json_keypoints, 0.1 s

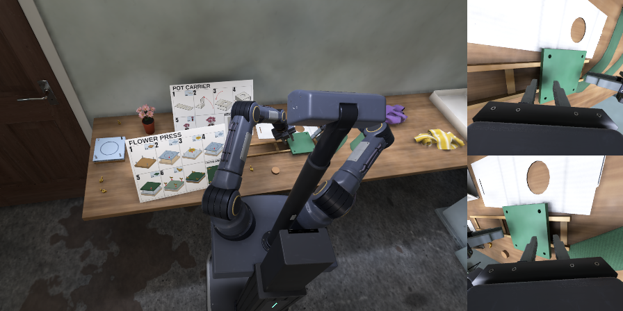R 564 -351 53, -6 49 -87, 11 -86 -50, 32. L 545 -195 55, 7 -50 -87, 11 -86 50, 32. Base. Camera -395 273 1172, 60 -12 -79, -8 -99 9
{"right": {"points": [571.8, -410.5, 157.4, 561.2, -328.7, 66.5, 567.0, -373.6, 40.4]}, "left": {"points": [536.4, -135.6, 158.6, 547.5, -217.6, 67.9, 541.7, -172.7, 41.7]}, "base": [0.0, 0.0, 0.000]}

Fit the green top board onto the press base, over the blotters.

{"right": {"points": [571.2, -400.4, 141.2, 559.6, -318.4, 50.4, 565.9, -363.7, 24.0]}, "left": {"points": [536.9, -145.5, 141.5, 548.1, -227.6, 50.8, 542.4, -182.7, 24.6]}, "base": [0.0, 0.1, 0.000]}
